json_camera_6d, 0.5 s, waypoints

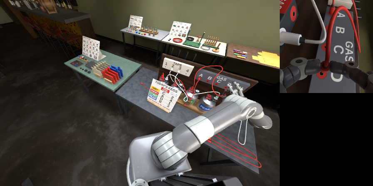R 729 -11 800, -28 -73 63, -14 -62 -78, 11, tips 0 -20 158, 30 96 176, 0 14 159, -30 95 176. Base. Camera 1669, 0 -64 -77
{"arm": {"position": [0.729, -0.011, 0.800], "rotation": [-0.951, 0.300, -0.070, -0.137, -0.615, -0.776], "gripper": 0.011, "thumb": [0.000, -0.020, 0.158], "index": [0.030, 0.096, 0.176], "middle": [0.000, 0.014, 0.159], "ring": [-0.030, 0.095, 0.176]}, "base": [0.000, 0.000, 0.000]}

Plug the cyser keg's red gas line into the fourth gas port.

{"arm": {"position": [0.734, -0.017, 0.806], "rotation": [-0.960, 0.274, -0.067, -0.124, -0.626, -0.770], "gripper": 0.000, "thumb": [0.000, -0.005, 0.150], "index": [0.030, 0.096, 0.176], "middle": [0.000, -0.008, 0.147], "ring": [-0.030, 0.095, 0.176]}, "base": [0.000, 0.000, 0.000]}
